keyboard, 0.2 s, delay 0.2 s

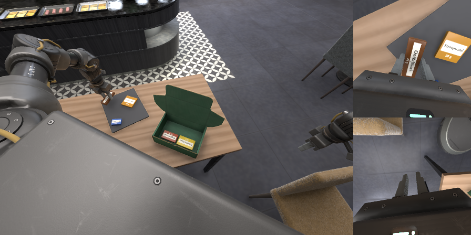R 563 579 208, 0 100 0, -92 0 -39, 20. L -444 681 578, 0 100 1, 96 0 -29, 38. Base. Head 26 58. Camera 749, 0 85 53, 100 0 0

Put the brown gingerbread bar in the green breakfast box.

L> d6 r1 s3 q1 x3
